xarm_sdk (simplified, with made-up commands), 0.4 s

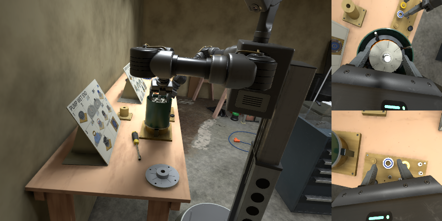R 524 -276 74, 39 30 -87, 60 -80 0, 56. L 479 -39 190, 19 -41 -89, -91 -42 1, 89. Base. Camera 179 981 575, 23 -89 -39, -95 -29 10
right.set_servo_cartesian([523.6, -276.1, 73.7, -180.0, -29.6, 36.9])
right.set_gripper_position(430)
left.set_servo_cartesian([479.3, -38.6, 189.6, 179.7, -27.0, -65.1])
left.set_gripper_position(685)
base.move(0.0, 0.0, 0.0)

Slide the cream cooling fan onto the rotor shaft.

right.set_servo_cartesian([524.7, -276.3, 73.3, -179.8, -29.6, 36.8])
left.set_servo_cartesian([479.0, -37.9, 169.0, 179.2, -26.0, -64.8])
left.set_gripper_position(610)
base.move(0.1, 0.0, 0.0)
